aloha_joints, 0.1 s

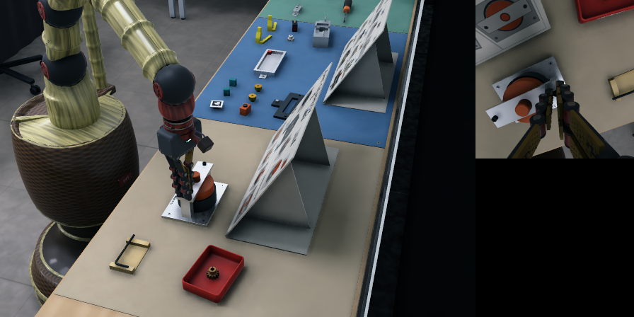R joints 22 21 21 72 1 66 167, 640 -245 91, 0 1 -100, -17 -99 -1, 5. Torso joints 22. Base. Camera 1268 -1045 933, -41 68 -60, 86 51 -2
[0.389, 0.365, 0.360, 1.259, 0.014, 1.159, 2.914, 0.04, 0.022, 0.000, 0.000, 0.000]

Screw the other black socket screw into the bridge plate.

[0.390, 0.362, 0.362, 1.262, 0.013, 1.148, 2.905, 0.15, 0.022, 0.000, 0.000, 0.000]
